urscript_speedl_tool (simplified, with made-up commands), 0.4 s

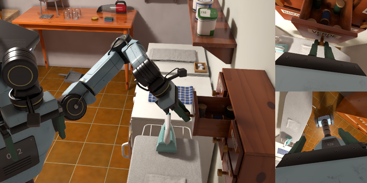R -240 489 527, 0 100 0, -78 0 -62, 110. L 163 601 786, 65 76 -7, -11 0 -99, 21. Camera 627, 0 54 84, 100 0 0

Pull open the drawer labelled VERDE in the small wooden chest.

right: speedl(in_tool([0.000, 0.000, 0.000, 0.00, 0.00, 0.00]), a=5)
right: rq_move(0)
left: speedl(in_tool([-0.008, 0.001, -0.007, 0.00, 0.00, 0.00]), a=5)
left: rq_move(255)
